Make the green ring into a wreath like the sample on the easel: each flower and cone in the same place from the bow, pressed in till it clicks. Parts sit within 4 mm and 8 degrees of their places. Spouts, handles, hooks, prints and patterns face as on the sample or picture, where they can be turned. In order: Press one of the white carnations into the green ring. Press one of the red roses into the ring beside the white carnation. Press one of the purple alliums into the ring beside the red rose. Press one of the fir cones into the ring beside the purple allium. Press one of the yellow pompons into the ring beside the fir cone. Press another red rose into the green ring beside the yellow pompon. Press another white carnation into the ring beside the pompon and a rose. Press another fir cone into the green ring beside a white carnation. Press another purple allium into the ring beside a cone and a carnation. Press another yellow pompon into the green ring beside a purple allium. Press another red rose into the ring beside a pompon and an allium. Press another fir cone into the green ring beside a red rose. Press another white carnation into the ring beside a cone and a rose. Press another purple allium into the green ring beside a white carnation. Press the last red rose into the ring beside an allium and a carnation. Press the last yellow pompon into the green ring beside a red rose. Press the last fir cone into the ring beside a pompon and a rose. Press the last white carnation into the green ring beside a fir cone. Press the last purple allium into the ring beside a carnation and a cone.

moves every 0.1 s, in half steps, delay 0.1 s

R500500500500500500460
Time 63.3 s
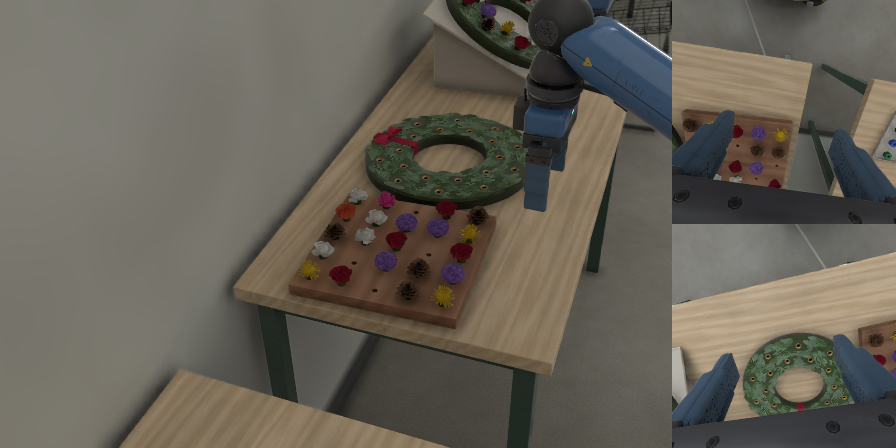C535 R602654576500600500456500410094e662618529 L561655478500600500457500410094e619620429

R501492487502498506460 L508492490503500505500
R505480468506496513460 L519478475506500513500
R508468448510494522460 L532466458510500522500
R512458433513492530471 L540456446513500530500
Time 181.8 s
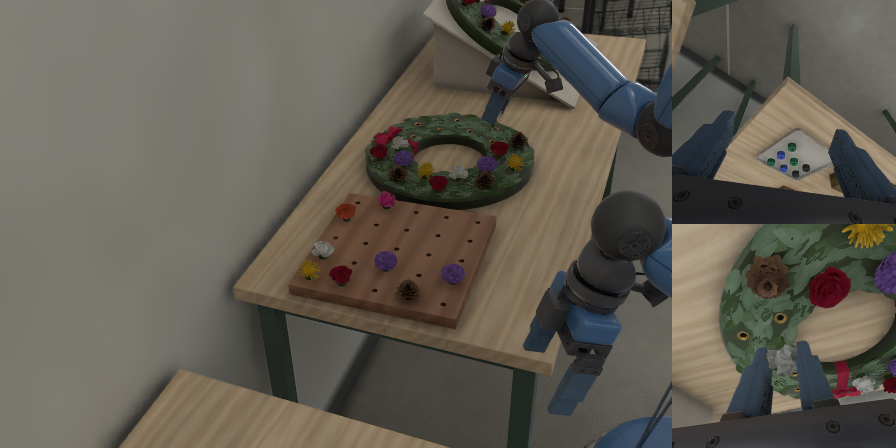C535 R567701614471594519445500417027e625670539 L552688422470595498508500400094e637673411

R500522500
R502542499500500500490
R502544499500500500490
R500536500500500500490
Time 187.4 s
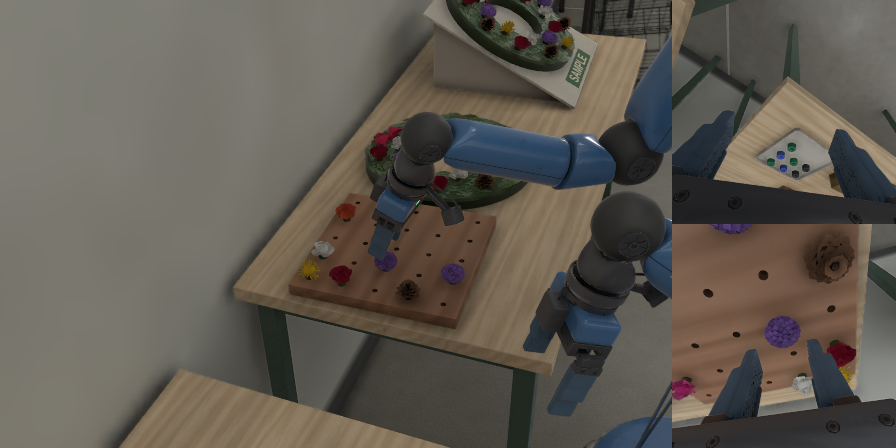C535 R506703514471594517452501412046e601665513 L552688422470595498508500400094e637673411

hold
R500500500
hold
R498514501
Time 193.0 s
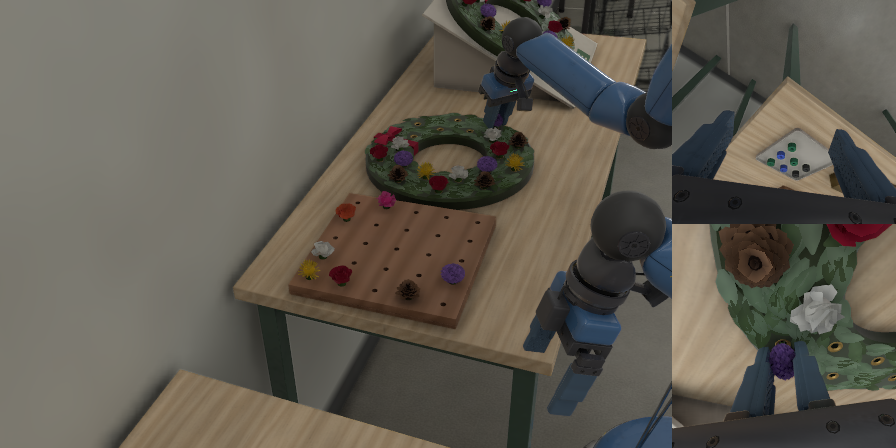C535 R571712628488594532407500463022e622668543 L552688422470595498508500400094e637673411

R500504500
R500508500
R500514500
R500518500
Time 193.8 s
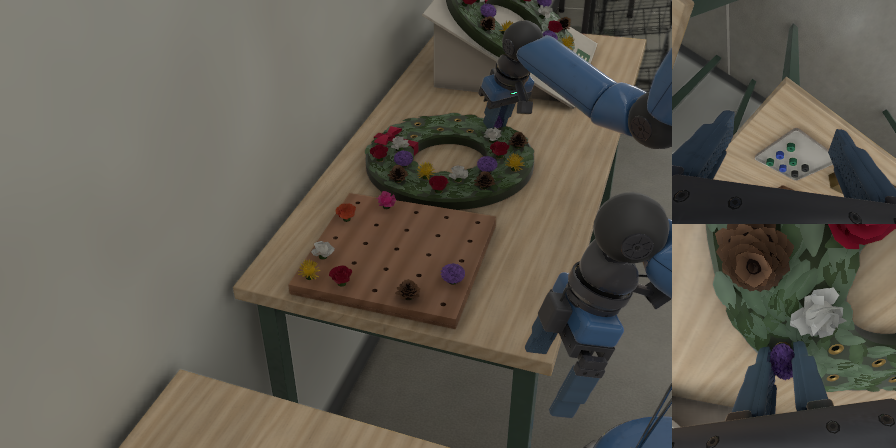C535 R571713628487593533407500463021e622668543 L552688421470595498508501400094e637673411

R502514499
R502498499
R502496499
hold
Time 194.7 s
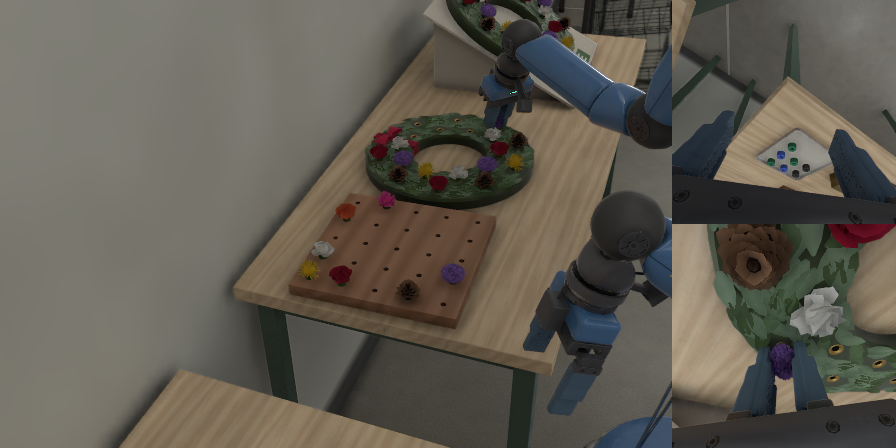C535 R571713628488594532407500463021e622668543 L552688422470595498508500400094e637673411

hold
R500508500
hold
hold
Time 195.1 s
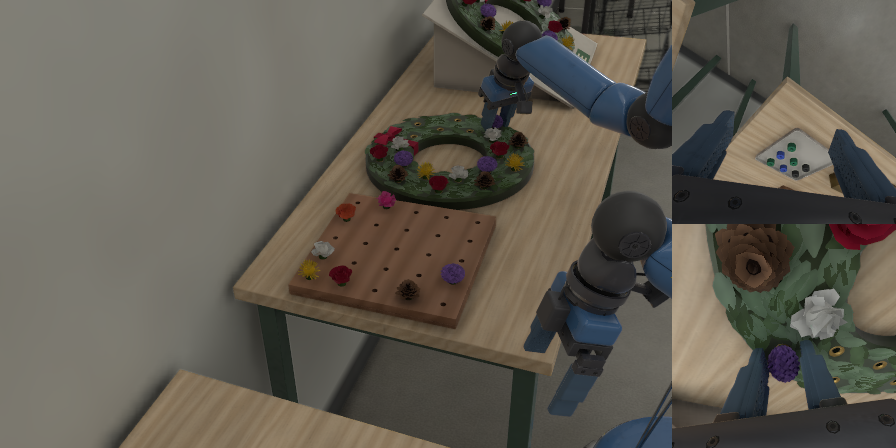C535 R571714628487594532407500463034e622668543 L552688422470595498508500400094e637673411

hold
R502496499500500500513
R501474497
R495450492500498500500
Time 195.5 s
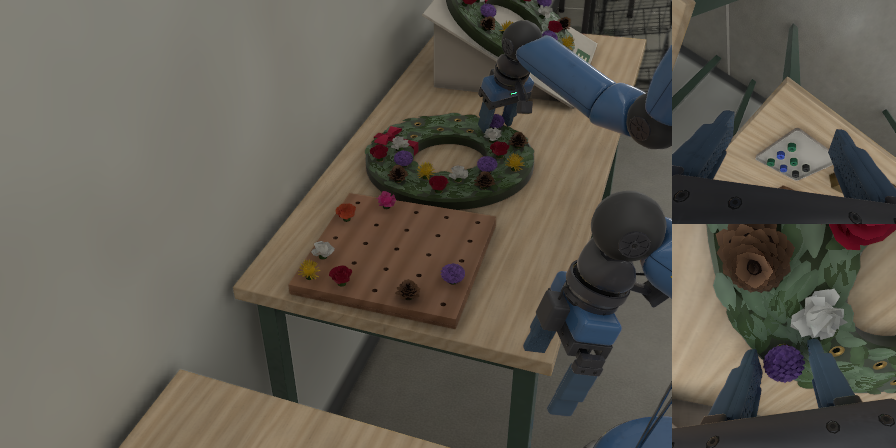C535 R571712627488594532407500463047e622668543 L552688422470595498508500400094e637673411

R477440468500494500500
R458448439500490500500
R446468421500486500500
R439488413500484500500
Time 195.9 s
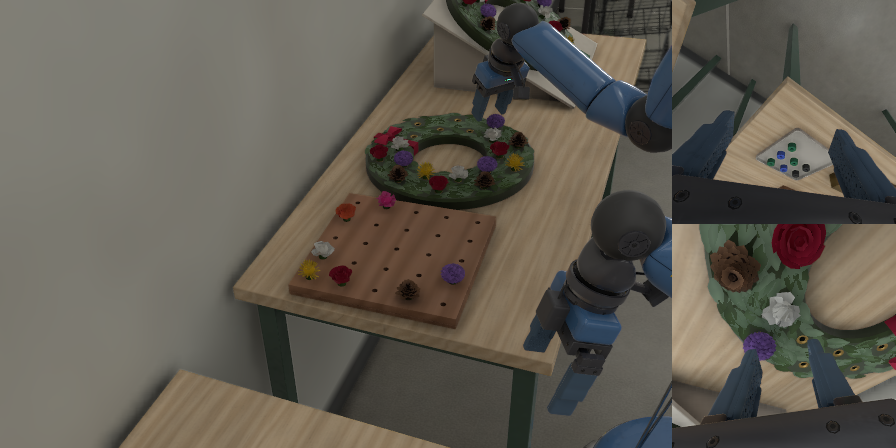C535 R565701618486594531409500458047e621668541 L552688422470595498508500400094e637673411

R438498412500484500500
R438500412500484500500
R438500412498484501500
R438500412498484501500
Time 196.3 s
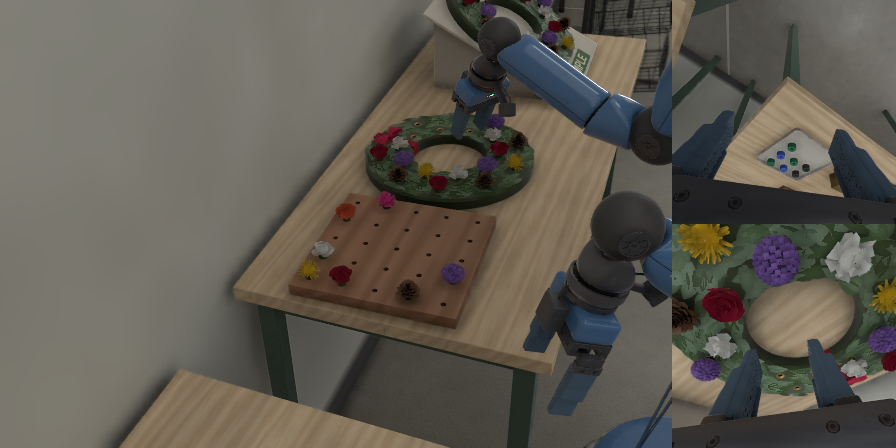C535 R551701599482594530415501447047e620670533 L552688422470595498508500400094e637673411

R438500412500484500500
R440500410500484500500
R440500410498484501500
R438500412498484501500
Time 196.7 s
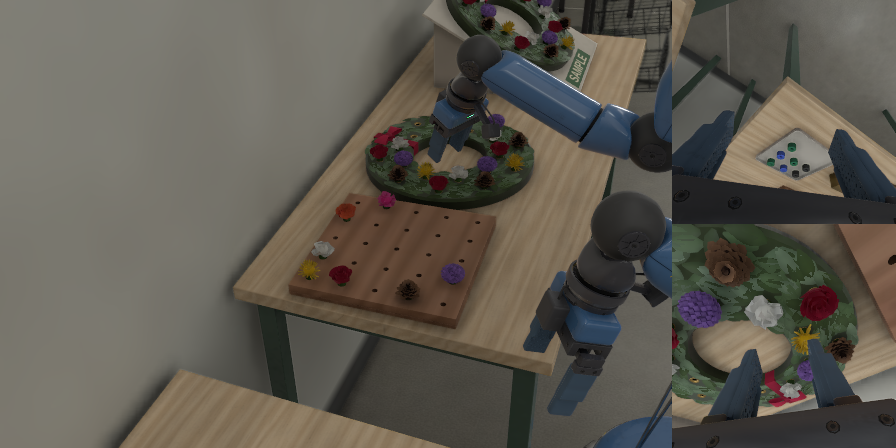C535 R538701579479594527422501438047e618670529 L552688422470595498508500400094e637673411

R438500412498484501500
R438500412498484501500
R438500412500484500500
R438498412500484500500
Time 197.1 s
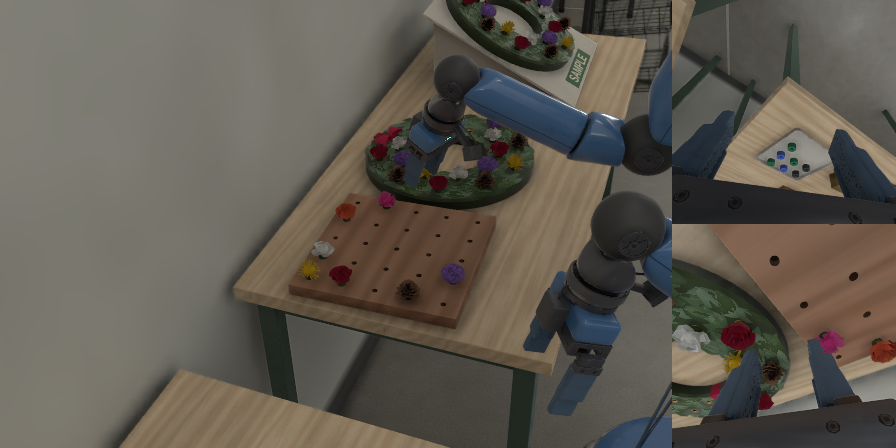C535 R524701559476594524430500429047e613669525 L552688422470595498508500400094e637673411

R441498412498484501500
R440498410498484501500
R440500410500484500500
R438500412500484500500
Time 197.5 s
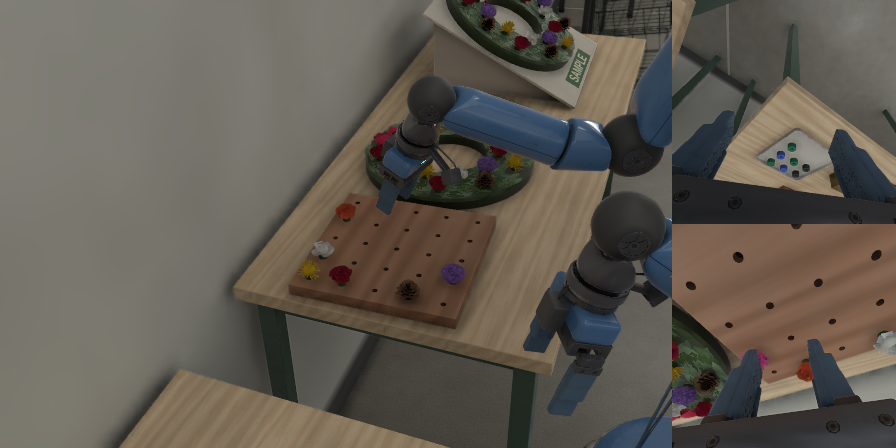C535 R510701540473594521439500421047e604666521 L552688422470595498508500400094e637673411

R438500412498484501500
R440498410498484501500
R440500410498484501500
R442502414500484500500
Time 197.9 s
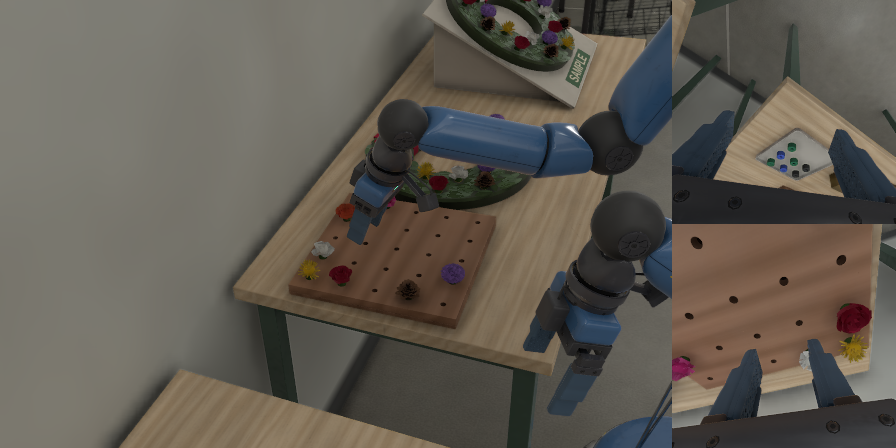C535 R496701520471594518449500414047e594661515 L552688422470595498508500400094e637673411

R453508431500486500500
R467514452498490501500
R484510475
hold
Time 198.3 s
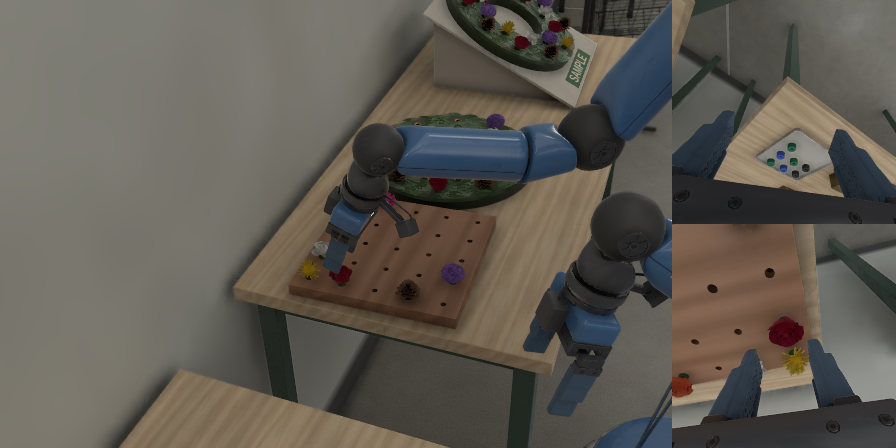C535 R487703506470594515457500410047e584655509 L552688422470595498508500400094e637673411

hold
hold
hold
hold
R498526501
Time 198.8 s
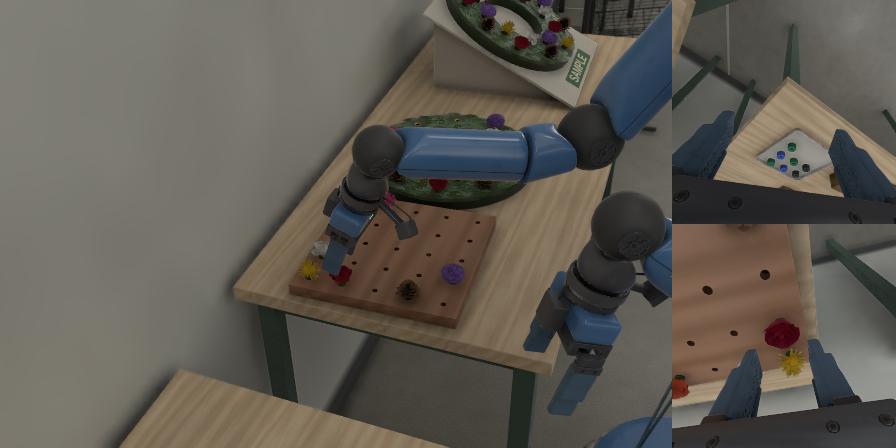C535 R487703506469594515457500410047e584655509 L552688422470595498508500400094e637673411

R498548501
R501546502
R500532500
R500518500
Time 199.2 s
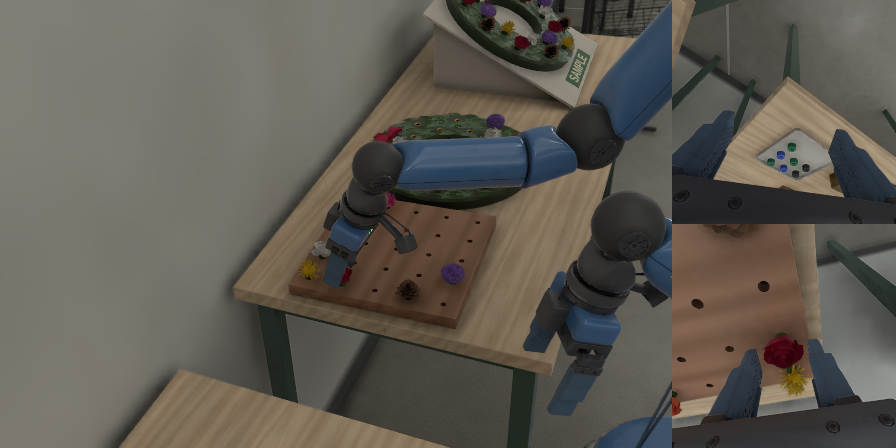C535 R487711506469594515457500410047e584655509 L552688422470595498508500400094e637673411

hold
hold
R502498499500500500478
hold
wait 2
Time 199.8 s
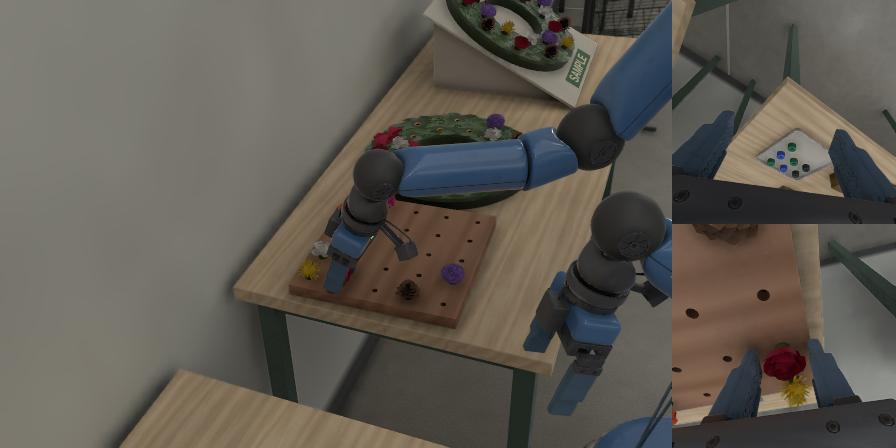C535 R487713506469594515457500410047e584655509 L552688422470595498508500400094e637673411

hold
hold
R501494502
R501472502
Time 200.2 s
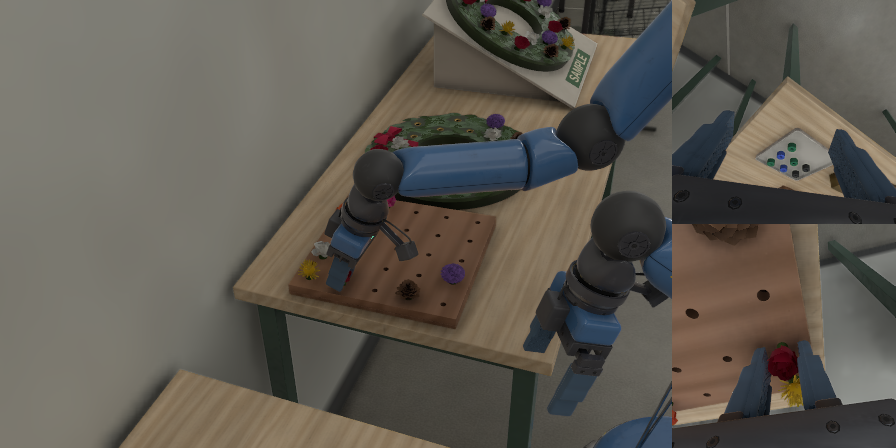C535 R487713506469594515457500410028e584655509 L552688422470595498508500400094e637673411

R503450505
R515436526
R531438551500502500500
R544458572
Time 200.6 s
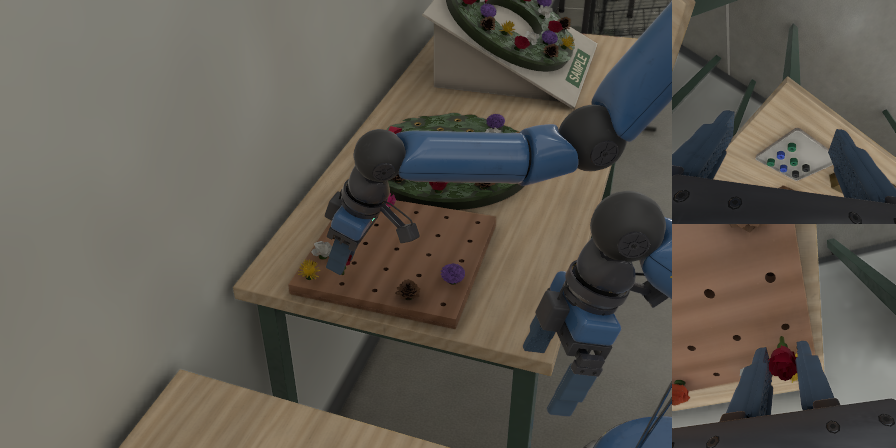C535 R488704509469594515457500410027e586656510 L552688422470595498508500400094e637673411

R548480585502502499500
R552494591502504499500
R552500591
R553502589500504500500
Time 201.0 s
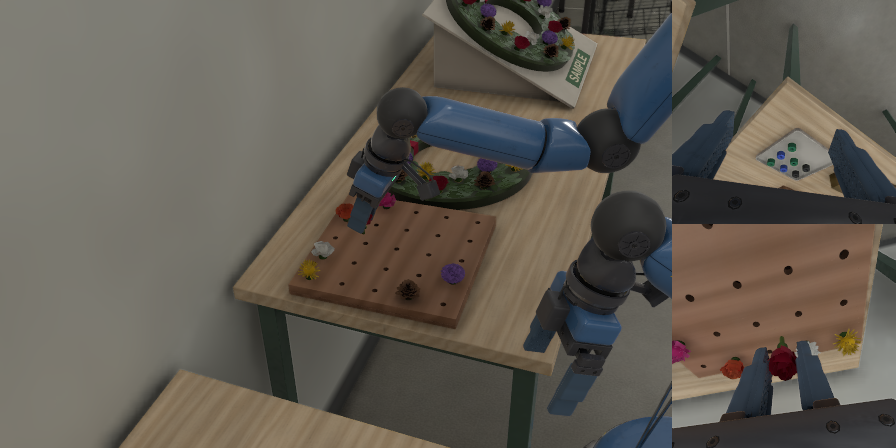C535 R499698526469594516455500411027e594662517 L552688422470595498508500400094e637673411

R553500589
R553500589
R552500591502504499500
R552500591
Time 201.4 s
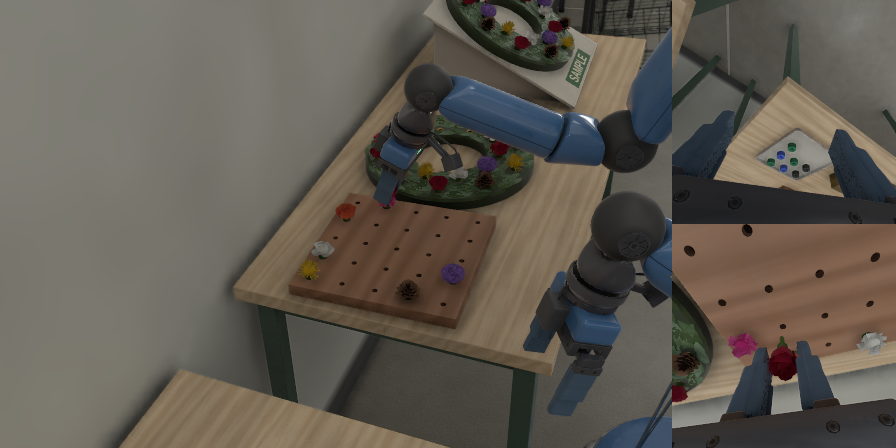C535 R510698546469594516454500411027e604666523 L552688422470595498508500400094e637673411

R550500589500504500500
R552500588
R553498589500502500500
R553500589502504499500
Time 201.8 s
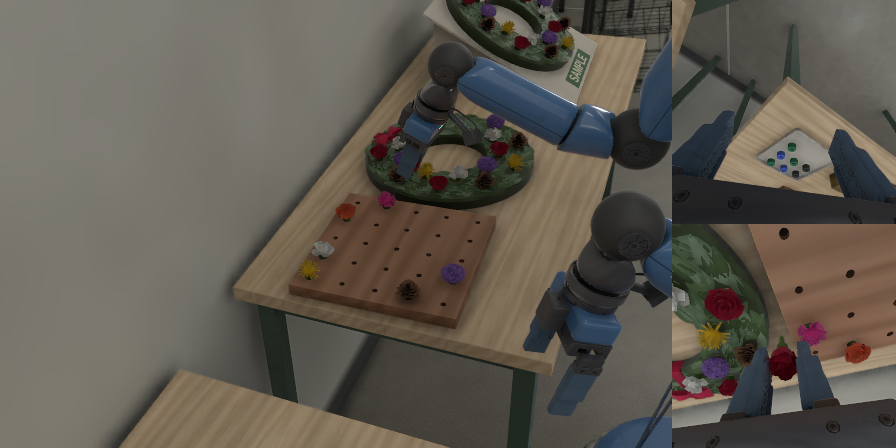C535 R522698566470594516451499413027e610668528 L552688422470595498508500400094e637673411

R550500589
R550500589500504500500
R553500589
R553498589502504499500
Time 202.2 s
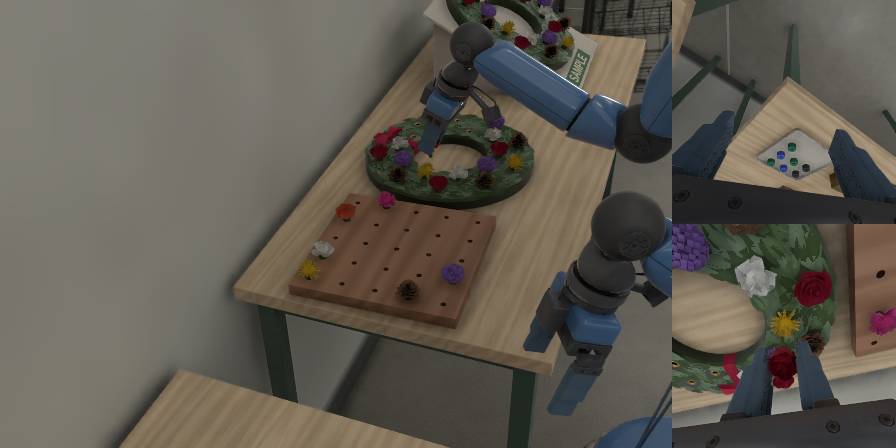C535 R533698585470594517449499414027e614668534 L552688422470595498508500400094e637673411

R552498591
R550500589
R552500588500504500500
R553500589
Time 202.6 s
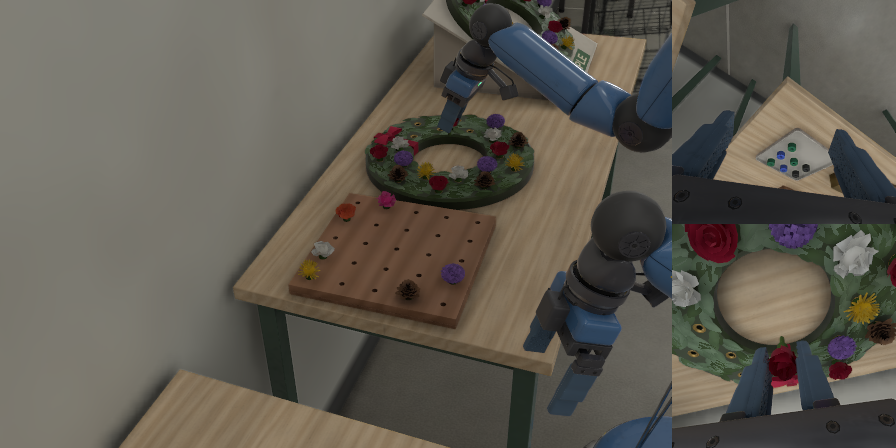C535 R545698605471594518448500415027e615667541 L552688422470595498508500400094e637673411

R551504586
R540512569502502499500
R528518546
R514514522500502500500
